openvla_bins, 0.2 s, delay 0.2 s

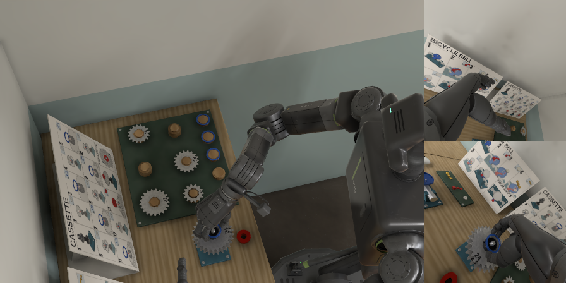R 4 241 1688, -3 53 85, -80 49 -34, 40, tips 15 19 124, 24 74 126, 6 75 125, -10 40 63, -21 39 57. L -111 295 1329, -35 -57 74, 80 -60 -8, 96, tips 15 12 123, 21 -106 124, 4 -106 125, -13 -107 122, -28 -104 102. Base. Camera 1703, 1 -52 -85

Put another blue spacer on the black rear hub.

128 128 128 128 128 128 67 128 128 128 128 128 128 128 128 128 128 128 128 128 128 128 128 128 128 128 128 128 255 128 128 128 128 128 128 128 128 128 128 128 128 128 128 128 128 128 128
